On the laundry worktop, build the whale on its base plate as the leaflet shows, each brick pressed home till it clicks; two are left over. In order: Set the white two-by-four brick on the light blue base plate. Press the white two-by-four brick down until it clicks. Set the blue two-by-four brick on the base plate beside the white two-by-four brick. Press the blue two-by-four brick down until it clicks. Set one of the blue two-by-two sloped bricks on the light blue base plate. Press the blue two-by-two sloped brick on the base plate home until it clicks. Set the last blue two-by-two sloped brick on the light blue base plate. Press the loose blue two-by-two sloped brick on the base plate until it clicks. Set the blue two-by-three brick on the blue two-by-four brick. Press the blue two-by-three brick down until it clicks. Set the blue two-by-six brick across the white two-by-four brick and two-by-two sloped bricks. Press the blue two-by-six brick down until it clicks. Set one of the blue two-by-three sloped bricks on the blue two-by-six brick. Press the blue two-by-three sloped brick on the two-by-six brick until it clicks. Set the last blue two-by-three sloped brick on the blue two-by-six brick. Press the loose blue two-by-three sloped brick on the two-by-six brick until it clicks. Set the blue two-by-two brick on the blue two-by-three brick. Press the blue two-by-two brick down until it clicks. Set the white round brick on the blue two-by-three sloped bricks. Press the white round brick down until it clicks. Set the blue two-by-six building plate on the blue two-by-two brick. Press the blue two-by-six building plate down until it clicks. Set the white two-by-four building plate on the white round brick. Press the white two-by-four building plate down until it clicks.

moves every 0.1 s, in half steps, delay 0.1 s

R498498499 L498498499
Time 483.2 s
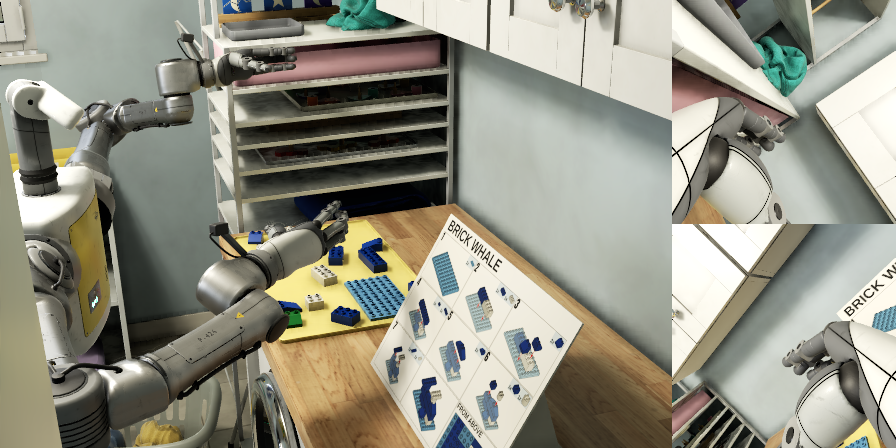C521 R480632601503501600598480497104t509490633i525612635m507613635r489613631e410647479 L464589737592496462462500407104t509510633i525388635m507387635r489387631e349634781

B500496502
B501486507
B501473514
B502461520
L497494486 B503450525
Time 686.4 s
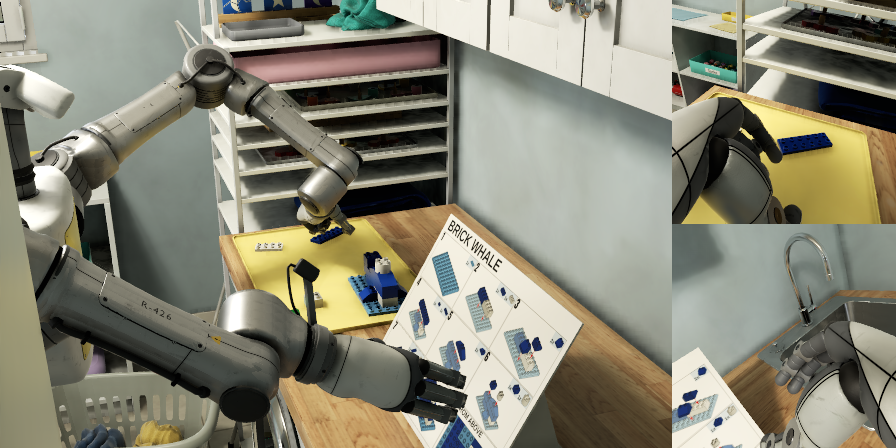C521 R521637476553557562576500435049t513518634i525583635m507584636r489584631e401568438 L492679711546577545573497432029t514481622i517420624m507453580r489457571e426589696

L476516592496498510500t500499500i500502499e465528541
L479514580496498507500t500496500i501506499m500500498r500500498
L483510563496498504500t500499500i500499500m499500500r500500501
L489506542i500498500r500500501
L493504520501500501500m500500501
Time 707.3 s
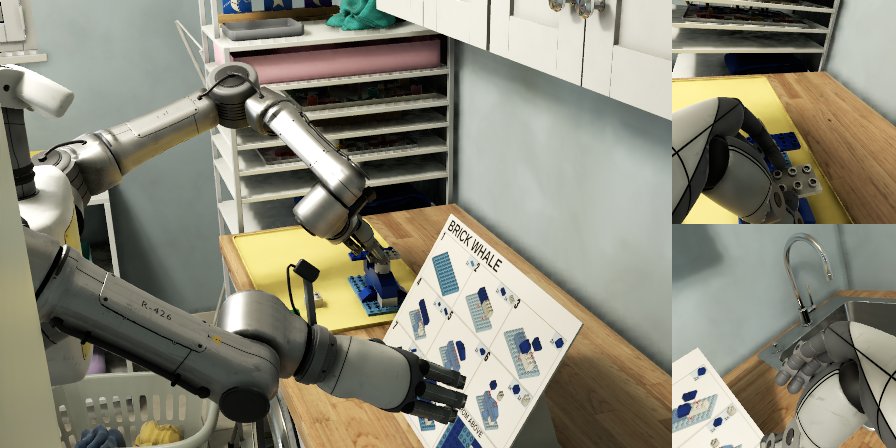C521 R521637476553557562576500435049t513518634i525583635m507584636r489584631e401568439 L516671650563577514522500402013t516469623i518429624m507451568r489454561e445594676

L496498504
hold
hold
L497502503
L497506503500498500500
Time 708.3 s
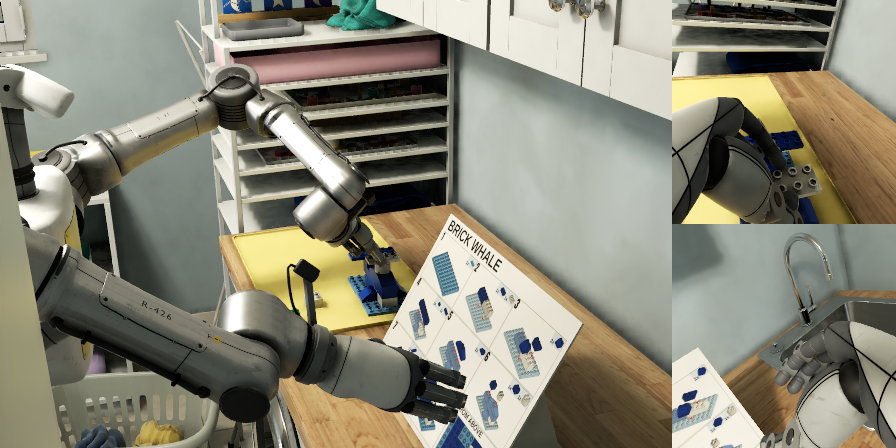C521 R521637476553557562576500435049t513518634i525583635m507584636r489584631e401568439 L515673650563577514522500403013t516469623i518429624m507451568r489454561e445595677

Lt501493498
Lt501492497i501508497
Lt500491497i501509497
Lt501493498i501507498
Lt500497499i500502499
Lt500501500i500499500
hold
Lt500501500i500498500
Lt500502500
Lt499504500i499496500
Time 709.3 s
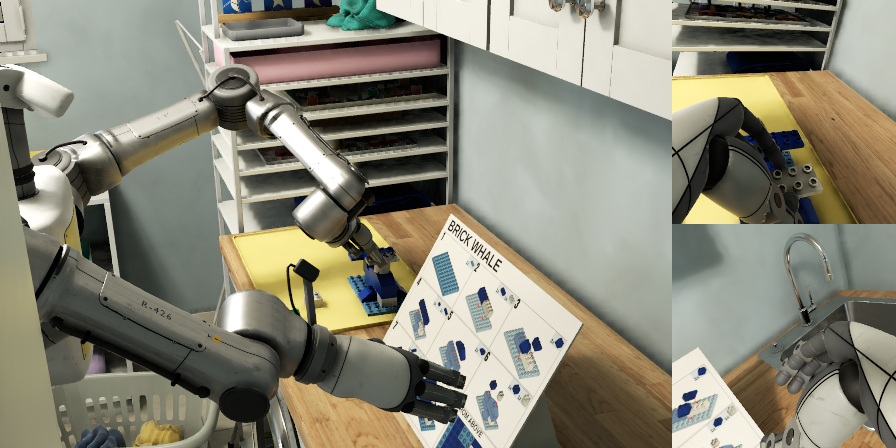C521 R521637476553557562576500435049t513518634i525583635m507584636r489584631e402568439 L515673650563577514522500403016t516471622i518427624m507451568r489454561e445595677

Lt499508500i499494500m500501503r500501503
Lt499509500i499492500m500501506r500501506
Lt498510502i499490502m500500506r500501506
Lt498510505i499490505m500500507r500501506
Lt499506504m500500506r500501505
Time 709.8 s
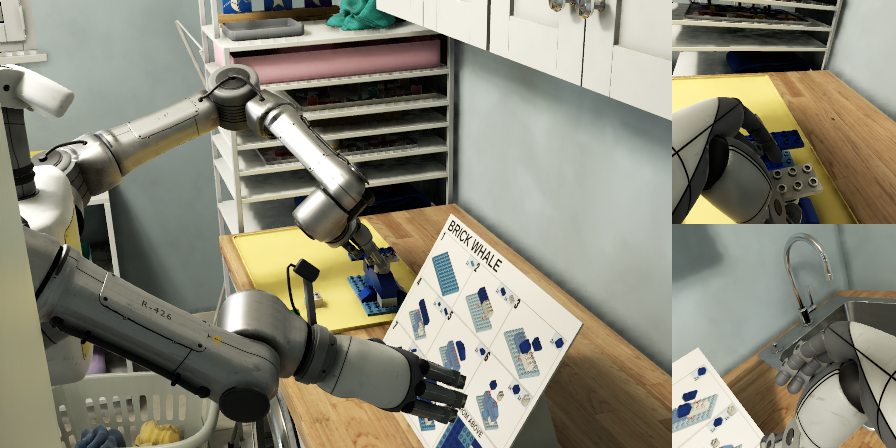C521 R521637476553557562576500435049t513518634i525583635m507584636r489584631e401568439 L515673650563577514522500403034t514483625i516415626m507452575r489455567e445595677

Lm500501505r500501504
Lt500501501
hold
Lm500500501
hold
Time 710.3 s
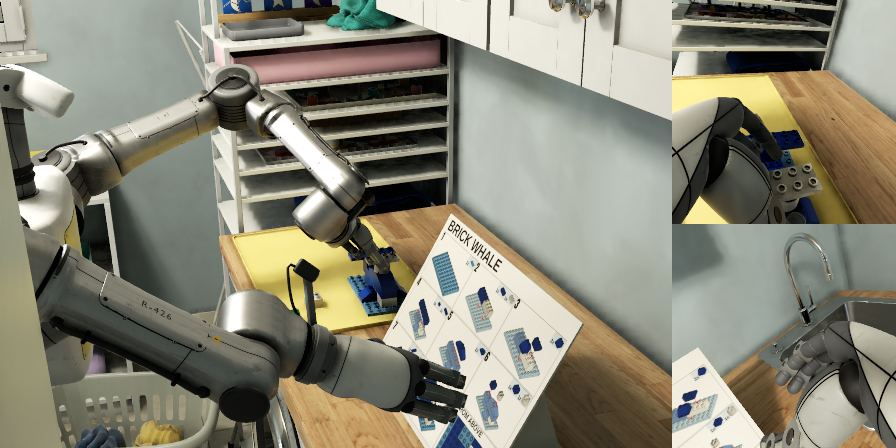C521 R521637476553557562576500435049t513518634i525583635m507584636r489584631e401568439 L515673650563577514522500403038t513486628i516412629m507453580r489456571e445595677

L499496501
L497494503
L497482506
L496470513497500500500
L493474532491500498500
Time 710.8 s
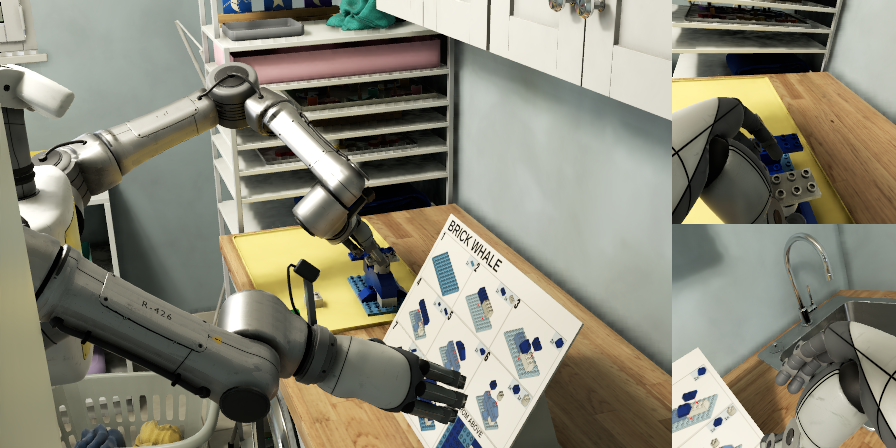C521 R521637476553557562576500435049t513518634i525583635m507584636r489584631e401568439 L515670652563577514522499403038t513487628i516412629m507453580r489456571e444593678

L490488547487500496500
L489506544489500498500
L493516529493500499500
L498520511
L497518503499500499500
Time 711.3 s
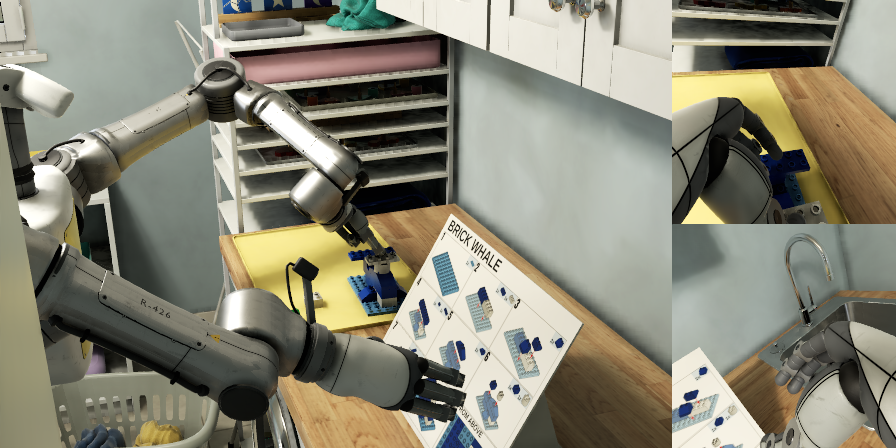C521 R521636476553557562576500435049t513518634i525583635m507584636r489584631e401568439 L514671660564577508522492403038t513487628i516412629m507453580r489456571e438594686

L497518500t500501501
L497522503
L497526503
L497532503t499503502
L497532503
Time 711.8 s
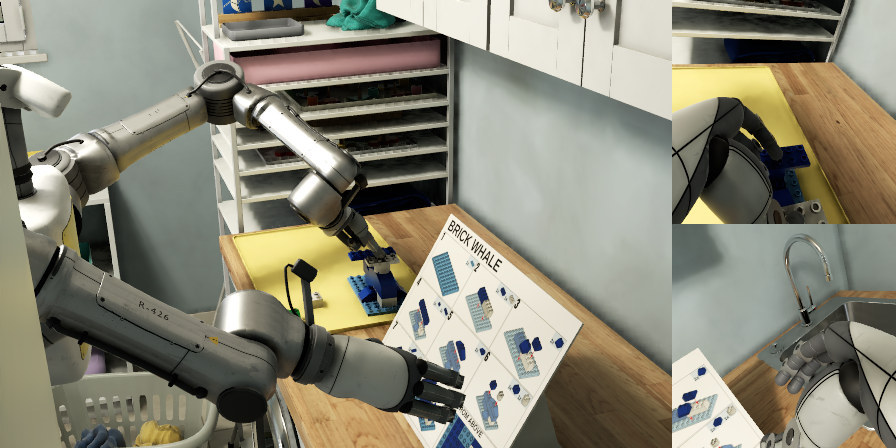C521 R520636475553557562576500435049t513518634i525583635m507584636r489584631e402568439 L514672659566575506522488403037t514485626i516412629m507453580r489456571e438596687

Lt499504503
L497520506t499505503
L497506506
L497496503
L496484502
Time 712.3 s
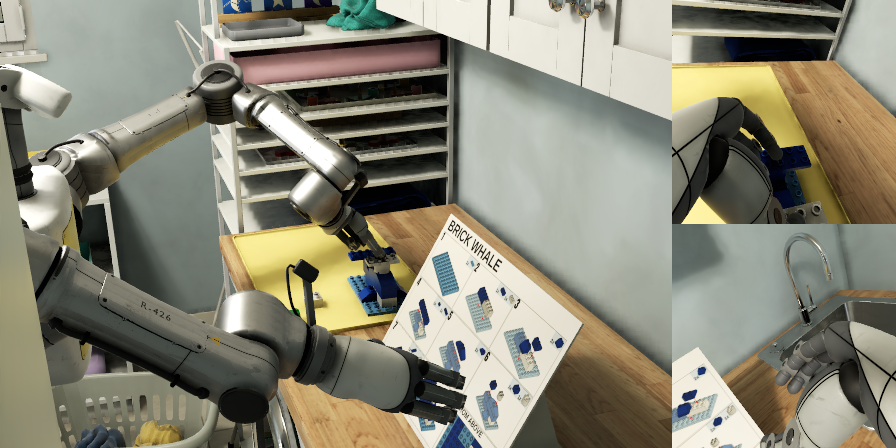C521 R521637476553557562576500435049t513518634i525583635m507584636r489584631e402568439 L514672660565576506522488403039t513487628i516412629m507453580r489456571e437595688

L482472502
L466466505t500499499e483474507
L471478506e488480505
Lt500498499
hold
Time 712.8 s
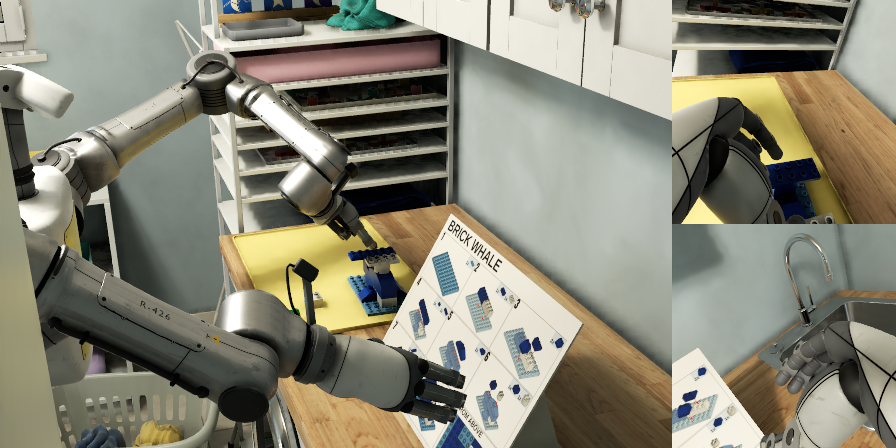C521 R520636476553557562576500435049t513518634i525583635m507584636r489584631e401568439 L509666661564576507522491403039t513488628i516412629m507453580r489456571e434590689

L501500501
hold
hold
L494498500
L496498499
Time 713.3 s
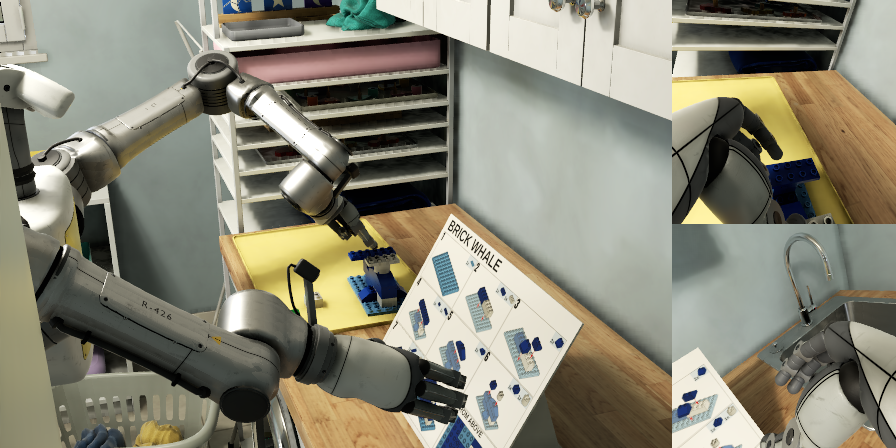C521 R521636476553557562576500435049t513518634i525583635m507584636r489584631e401568439 L510667661564576508522491403039t513487628i516412629m507453580r489456571e434590689

hold
L499498501
hold
hold
L488488513501506499500t499503503i500497504
L477478525503514497500t499504505i500495506
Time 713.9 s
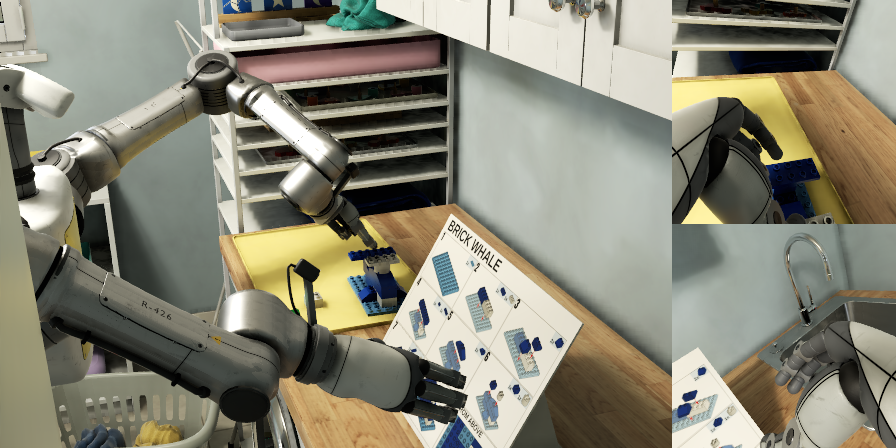C521 R521637476553557562576500435049t513518634i525583635m507584636r489584631e401568439 L510666660564576507522491403039t513487628i516411629m507453580r489456571e433590690

L468468538504522496500t499503504
L464462546505528494500t499502502
L461460549507532493500
L460462550507534493500
L463462547507532493500
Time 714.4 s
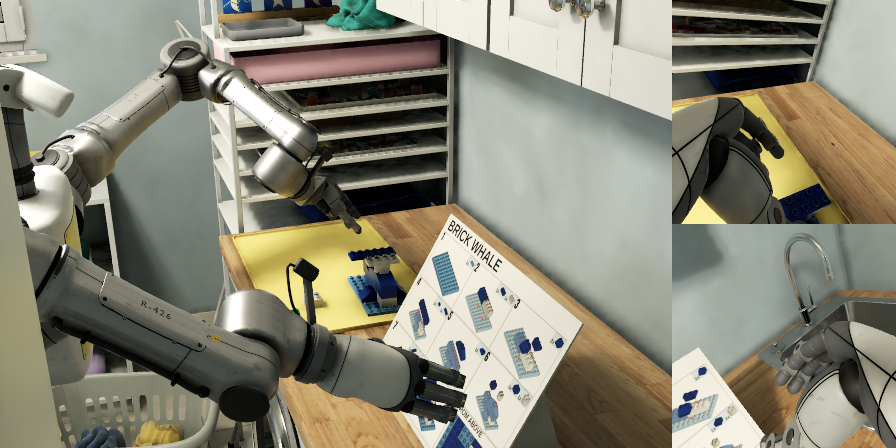C521 R521636476553557562576500435049t513518634i525583635m507584636r489584631e401568438 L502658670568573497501495400046t512491633i516406635m507453580r489456571e417585702

L465462544505530491500
L471468538503522494500
L476476530501514496500
L487486515
L496494504501502499500
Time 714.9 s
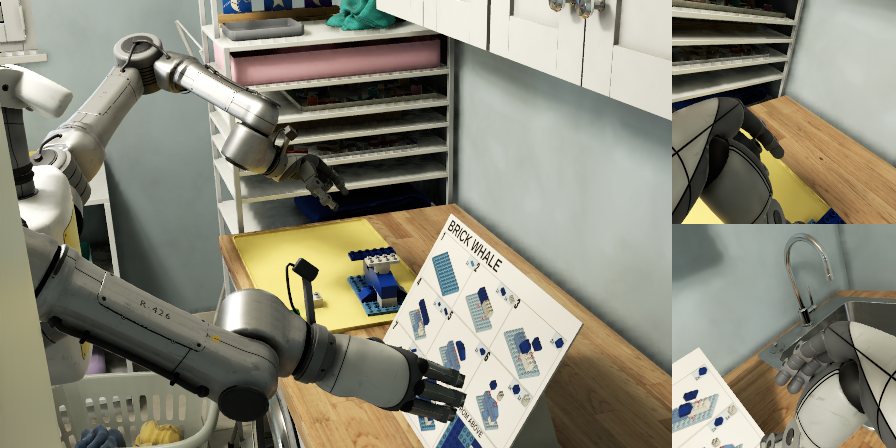C521 R521636476553557562576500435049t513518634i525583635m507584636r489584631e402568438 L494649680570569483477500403046t512492633i516407635m507453580r489456571e391584713

hold
L499500499500500500500
hold
hold
hold
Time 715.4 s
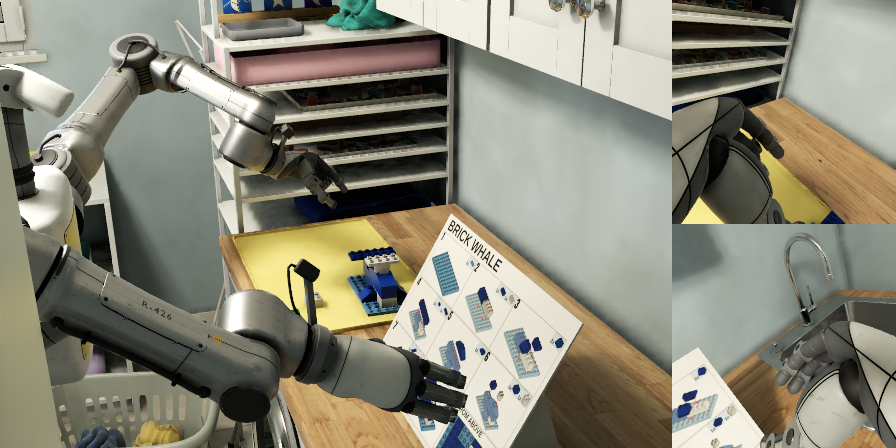C521 R521636476553557562576500435049t513518634i525583635m507584636r489584631e402568438 L494649680570570483477500403046t512492633i516407635m507453580r489456571e391584713

L497500500
hold
hold
hold
hold
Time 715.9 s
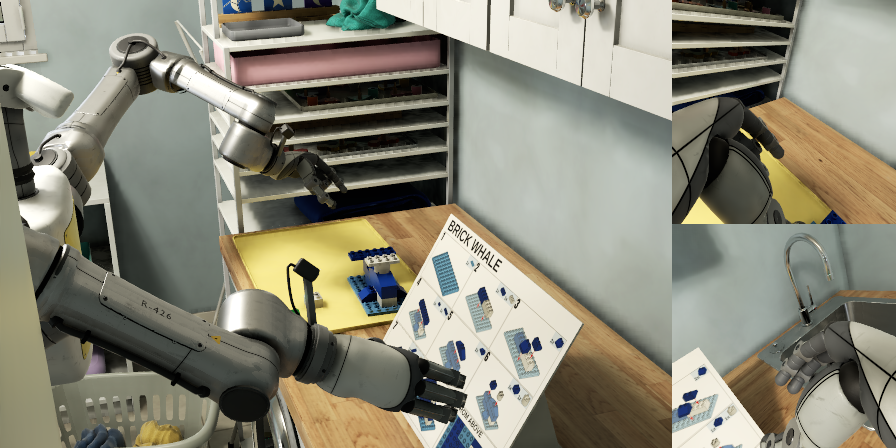C521 R521636476553557562576500435049t513518634i525583635m507584636r489584631e402568439 L494649680570570483477500403046t512492633i516407635m507453580r489456571e391584713

hold
hold
hold
hold
hold
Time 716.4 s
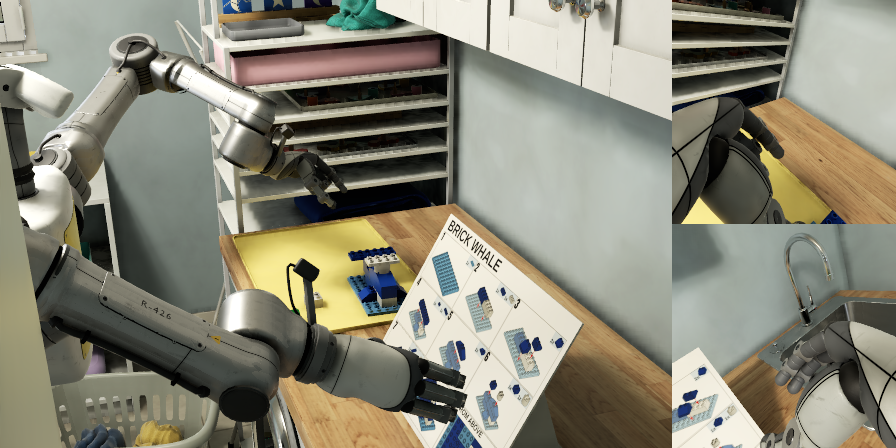C521 R521636476553557562576500435049t513518634i525583635m507584636r489584631e402568438 L494649680570570483477500403046t512492633i516407635m507453580r489456571e391584713

done
